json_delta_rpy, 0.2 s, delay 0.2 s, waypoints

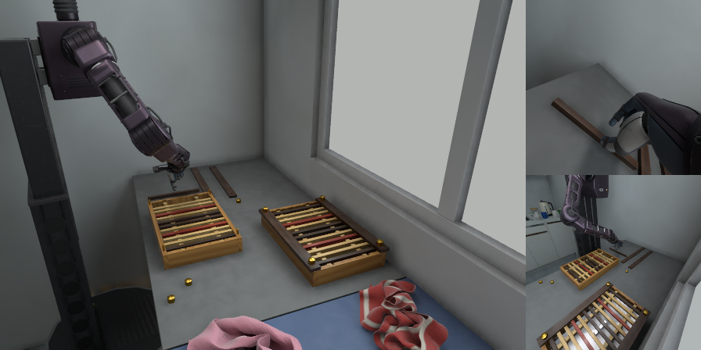R 299 -53 46, 2 14 -99, 15 98 14, 10, tips 12 23 104, 13 55 105, 5 37 62, -8 33 55, -18 33 50. Base. Camera -52 -1330 614, 47 80 -38, 86 -51 -1

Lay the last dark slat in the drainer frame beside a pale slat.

{"arm": {"position": {"x": 0.0, "y": 0.0, "z": -15.0}, "rotation": {"roll": -0.2, "pitch": 0.2, "yaw": -0.1}, "grip": 0.17, "thumb": {"thumb_x": 0.0, "thumb_y": -2.0, "thumb_z": 0.0}, "index": {"index_x": 0.0, "index_y": 2.0, "index_z": 0.0}, "middle": {"middle_x": 0.1, "middle_y": -0.1, "middle_z": -0.6}, "ring": {"ring_x": 0.0, "ring_y": 0.0, "ring_z": 0.1}, "little": {"little_x": 0.3, "little_y": -0.1, "little_z": -0.4}}}
